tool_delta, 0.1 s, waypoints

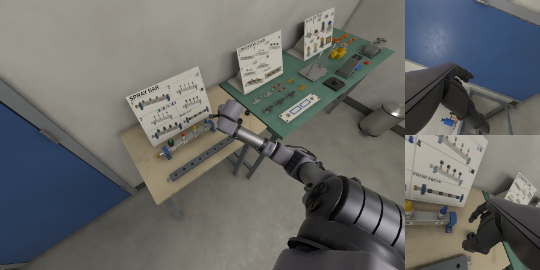R 101 679 549, 0 100 0, -3 0 100, 26, tips 15 18 125, 23 75 126, 5 44 74, -11 40 66, -27 37 59. L -500 726 -164, -66 73 -18, 66 45 -61, 96, tips 15 12 123, 26 -105 124, 5 -106 125, -16 -106 122, -40 -102 103. Base. Head -53 56. Camera 1655, 0 83 56, 100 0 0

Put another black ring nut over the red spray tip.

R480508520500501502499t500500500i500500500m500501499r500500500l500500500 L500500500500500500500 B500500500
